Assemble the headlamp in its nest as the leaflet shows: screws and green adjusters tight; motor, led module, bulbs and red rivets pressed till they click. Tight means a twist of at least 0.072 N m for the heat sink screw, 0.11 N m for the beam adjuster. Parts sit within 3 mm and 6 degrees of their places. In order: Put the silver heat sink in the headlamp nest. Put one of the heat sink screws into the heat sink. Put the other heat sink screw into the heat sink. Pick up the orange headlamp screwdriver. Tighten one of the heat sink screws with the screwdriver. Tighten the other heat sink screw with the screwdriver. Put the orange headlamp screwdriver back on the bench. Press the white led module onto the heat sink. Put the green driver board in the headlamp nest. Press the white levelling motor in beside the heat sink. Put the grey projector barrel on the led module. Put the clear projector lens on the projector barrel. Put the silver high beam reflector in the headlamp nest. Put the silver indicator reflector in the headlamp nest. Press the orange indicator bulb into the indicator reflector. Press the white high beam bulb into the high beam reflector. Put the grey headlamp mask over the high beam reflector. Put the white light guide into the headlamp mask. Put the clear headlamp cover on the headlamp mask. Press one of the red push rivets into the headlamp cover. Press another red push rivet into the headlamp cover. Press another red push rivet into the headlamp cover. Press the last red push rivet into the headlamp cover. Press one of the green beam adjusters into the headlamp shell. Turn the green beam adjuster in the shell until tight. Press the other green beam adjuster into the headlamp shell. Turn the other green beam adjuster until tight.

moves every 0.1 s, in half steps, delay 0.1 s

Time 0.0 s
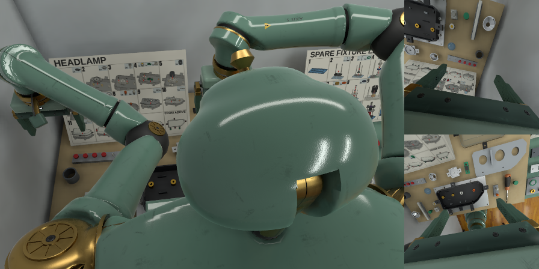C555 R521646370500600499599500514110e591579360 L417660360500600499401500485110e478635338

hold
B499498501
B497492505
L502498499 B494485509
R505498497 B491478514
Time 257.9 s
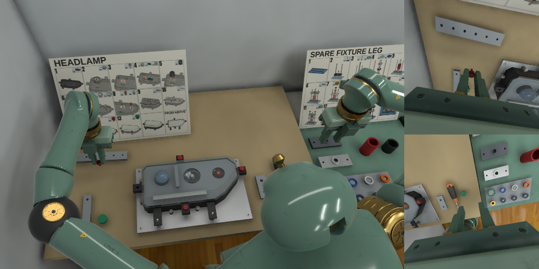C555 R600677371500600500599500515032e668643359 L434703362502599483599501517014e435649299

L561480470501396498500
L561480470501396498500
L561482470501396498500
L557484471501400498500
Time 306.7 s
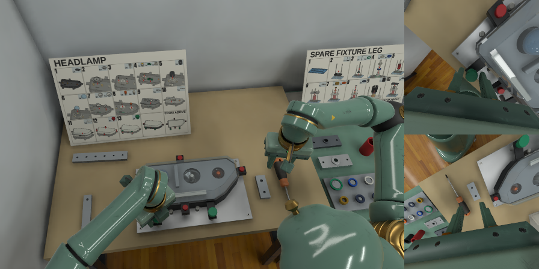C555 R563686353500600500400500507036e630650371 L479711323500600500566499575035e438660263

L501500498500384500500
L501500498500384500500
L500500500499386502500
L502500499499386502500
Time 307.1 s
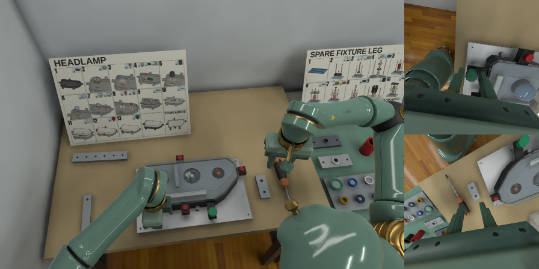C555 R563686353500600500400500507036e630650371 L479711322500600500484500599035e438664263

L502500499502386501500
L501498498502384501500
L501498498500396500500
L502500499500438500500
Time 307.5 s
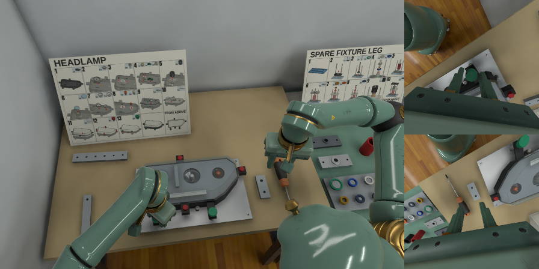C555 R563686353500600500400500507036e630650371 L479711322500600500415500553035e438669264

hold
hold
L500498500500500500479
hold
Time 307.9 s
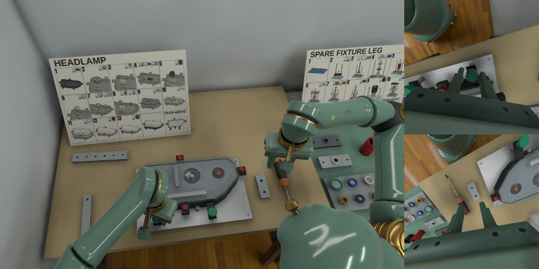C555 R563686353500600500400500507036e630650371 L480711322500600500407500537035e438671265

hold
hold
L501500498500502500500
L500500500500532500500
L500500500500576500500
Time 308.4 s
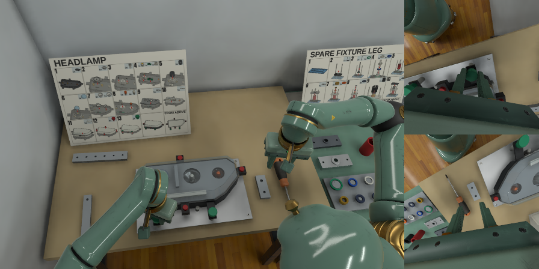C555 R563686353500600500400500507036e630650371 L480711323500600500408500540025e438671265

L500500500500606500500
L498500499498614499500
L498500499498614499500
L498500499498614499500
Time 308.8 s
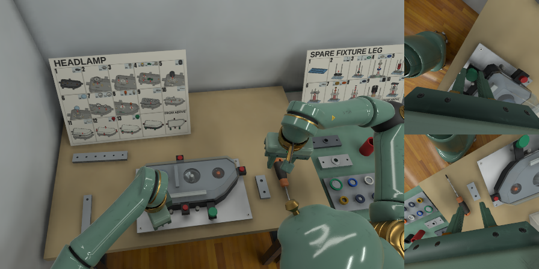C555 R563686353500600500400500507036e630650371 L480711323500600500463500593025e438667264

L498500499498616499500
L498500499498616501500
L498500499498614501500
L498500499498614501500
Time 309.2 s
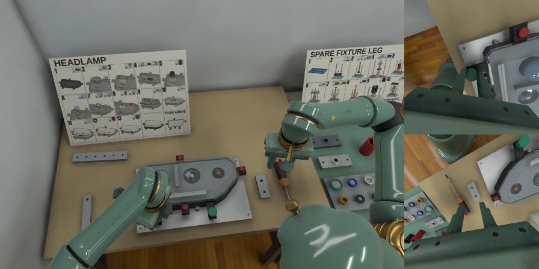C555 R563686353500600500400500507036e630650371 L480711323501600500547499588025e438662263

L500500500498614501500
L499500502498614501500
L499500502498616499500
L499500502500616500500
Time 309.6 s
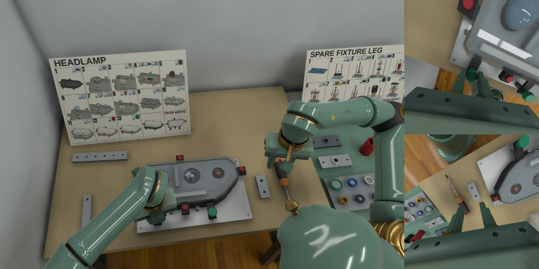C555 R563686353500600500400500507036e630650371 L480711322501600500598499521025e438658263

L500500500500616500500
L500500500500614500500
L500500500500616500500
L500500500498616499500
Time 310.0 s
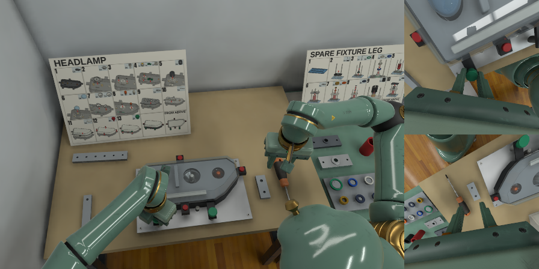C555 R563686353500600500400500507036e630650371 L480711322500600500572500430025e439654262

L500500500498614499500
L500500500498616499500
L500500500498616499500
L500500500498616501500
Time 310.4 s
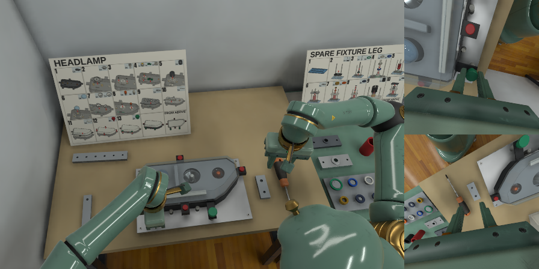C555 R563686353500600500400500507036e630650371 L480711323500600501504501400025e439651262

L500500500498614501500
L500500500498614501500
L500500500498614501500
L500500500496614501500
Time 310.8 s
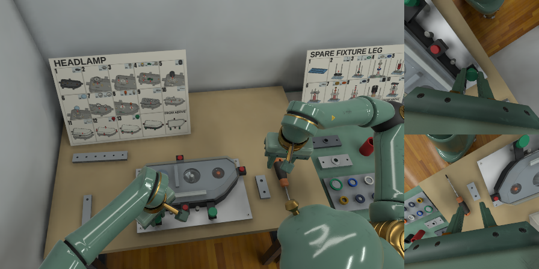C555 R563686353500600500400500507036e630650371 L480711323500600501426501432025e440649262

L500500500498584501500
L498500499499538502500
hold
hold
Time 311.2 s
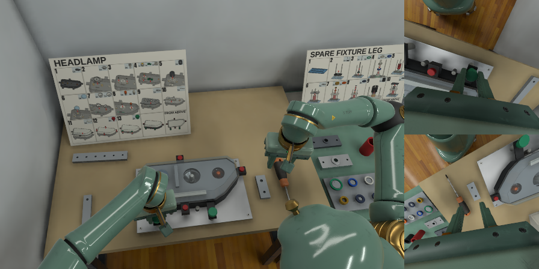C555 R563686353500600500400500507036e630650371 L480711323501600500403501476025e440647262

L500500500499500502514
L500500500499500502510
L500498500499498502500
L501498498499468502500e502492501
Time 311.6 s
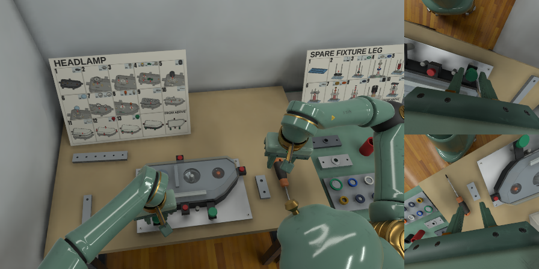C555 R563686353500600500400500507036e630650371 L480712323500600500403500476035e440647262

L501498498502422501500
L501498498502394501500
L500500500502386501500
L500500500502386501500
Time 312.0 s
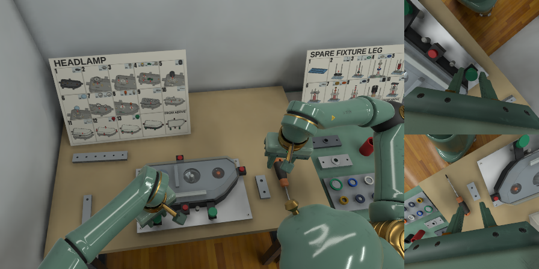C555 R563686353500600500400500507036e630650371 L480711323500600500434500425035e440647262

L502498499502386501500
L501498498500384500500
L500500500502386501500
L500500500502384501500
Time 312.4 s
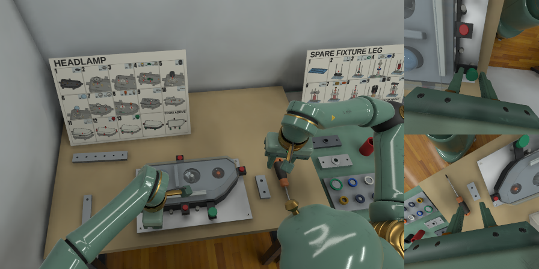C555 R563686353500600500400500507036e630650371 L479711323500600499514499401035e440650263

L501500498502386501500
L501498498502384501500
L500500500502386501500
L500500500502386501500
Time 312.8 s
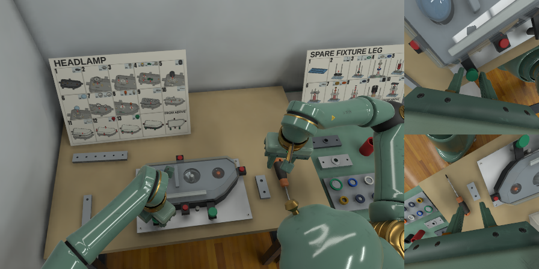C555 R563686353500600500400500507036e630650371 L479711323500600500585500447035e439654263

L501498498502386501500
L501498498502386501500e498510499
L501500498500384500500
L502500499500384500500
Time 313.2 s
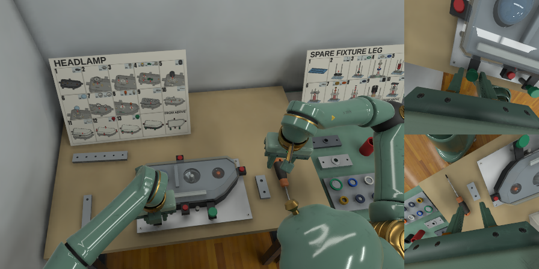C555 R563686353500600500400500507036e630650371 L479711323500600500595500530035e438657263

L500500500502384501500
L500500500502386501500
L501500498500388500500
L502498499499386502500
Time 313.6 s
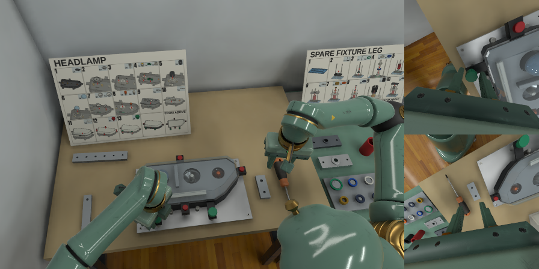C555 R563686353500600500400500507036e630650371 L479711323501600500528500596035e438662263

L502498499501384502500
L502500499502386501500
L501500498502386501500
L501500498500388500500
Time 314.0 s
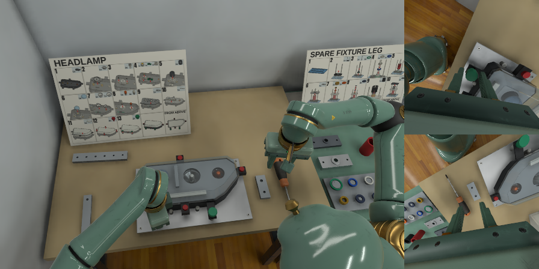C555 R563686353500600500400500507036e630650371 L479711323500600501453500589035e438666264

L501500498500386500500
L501500498500414500500
L500498500500460500500
hold
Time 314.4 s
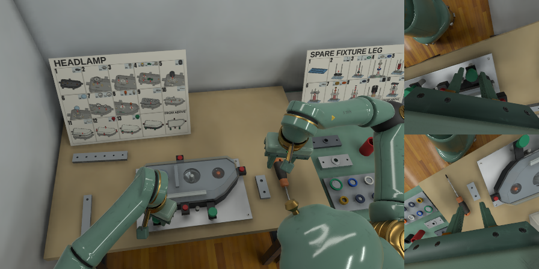C555 R563686353500600500400500507036e630650371 L479711323500600500407500538035e438671265

L502500499
hold
hold
hold
L500498500500500500479
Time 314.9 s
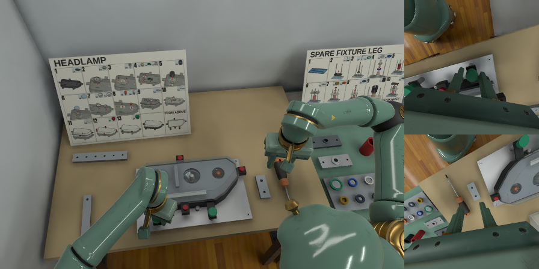C555 R563686353500600500400500507036e630650371 L480711323500600500407500537035e438671265

hold
hold
hold
L501498498500512500500
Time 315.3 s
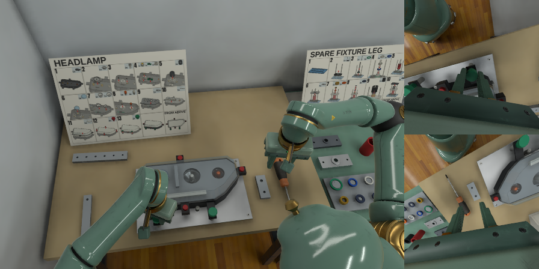C555 R563686353500600500400500507036e630650371 L480711323500600500407500537025e438671265

L501500498500554500500
L500500500500594500500
L498500499500610500500
L498500499498614499500
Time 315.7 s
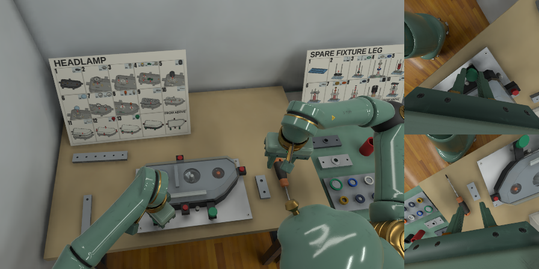C555 R563686353500600500400500507036e630650371 L480711323500600500435500576025e438669264

L498500499498616499500
L498500499498614499500
L498500499498614499500
L498500499498614499500
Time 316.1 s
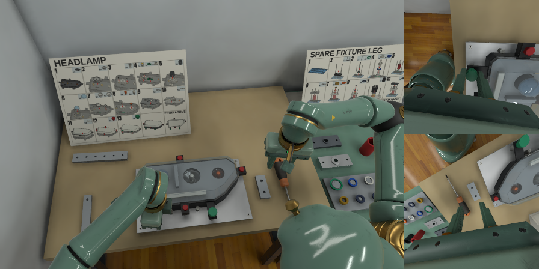C555 R563686353500600500400500507036e630650371 L480711323500600500516499599025e438664263

L498500499498616501500
L498500501498614501500
L498500501498614501500
L499500502499614502500
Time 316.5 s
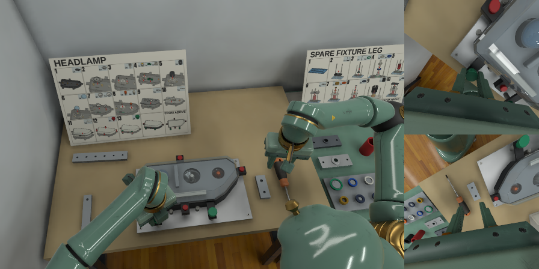C555 R563686353500600500400500507036e630650371 L480711322501600500591499541025e438659263

L499500502500614500500
L499500502498616499500
L499500502499616502500
L499500502500614500500
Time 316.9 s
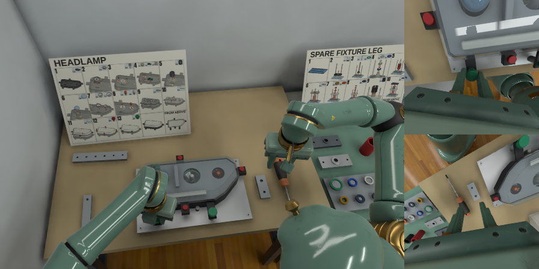C555 R563686353500600500400500507036e630650371 L480712322500600499594499467025e438656263

L499500502500614500500
L500500500500614500500
L500500500498614499500
L500500500498614499500
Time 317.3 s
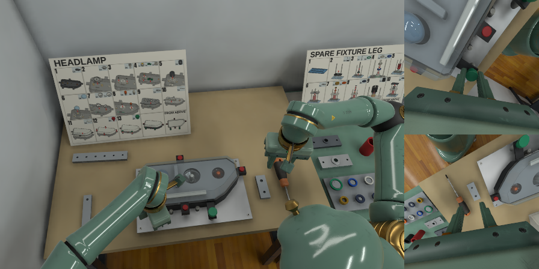C555 R563686353500600500400500507036e630650371 L480712322500600500536500407025e439652262

L500500500498616499500
L500500500498614499500
L500498500498616501500
L500498500498616501500
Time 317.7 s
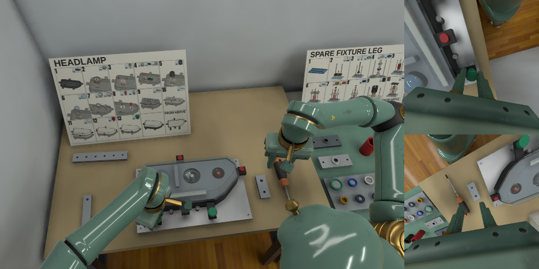C555 R563686353500600500400500507036e630650371 L480712323500600501443501418025e440649262

L500498500498614501500e507482504
L500498500498604501500
L500498500498562501500
L500498500498522501500
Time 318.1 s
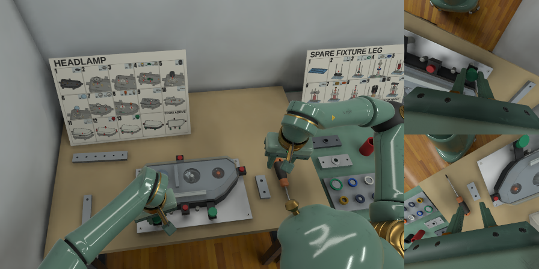C555 R563686353500600500400500507036e630650371 L480712323501600501403501474025e440647262

hold
hold
L498498499499498502514
L498498499499498502510
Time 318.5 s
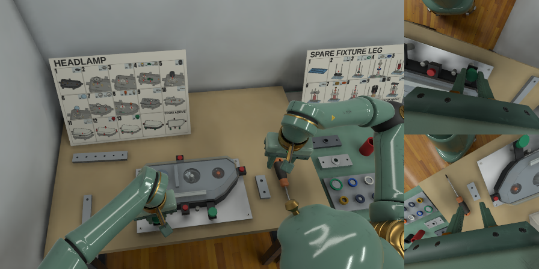C555 R563686353500600500400500507036e630650371 L480712323501600500403501476026e440646262

L501500498
hold
L501500498500490500500
L501498498500448500500
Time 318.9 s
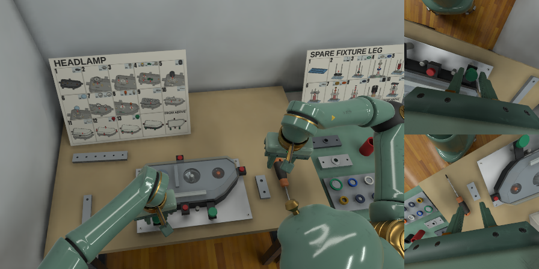C555 R563686353500600500400500507036e630650371 L480712323500600500403500474035e441646262

L501498498502404501500
L502498501502386501500
L502500501502384501500
L500500500502384501500
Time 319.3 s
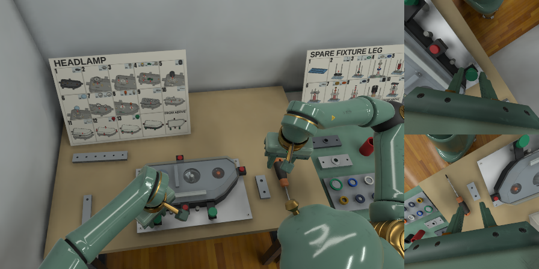C555 R563686353500600500400500507036e630650371 L480712323500600500442500418035e440648262

L501500498502384501500e497506497
L501498498502384501500
L501498498502384501500
L500500500502384501500
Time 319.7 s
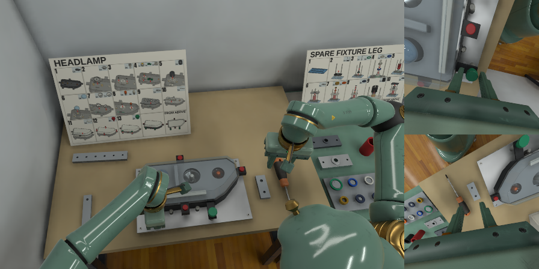C555 R563686353500600500400500507036e630650371 L480712323500600500527500404035e440650262

L500500500502384501500
L501498498500384500500
L500498500502384501500
L500500500502384501500
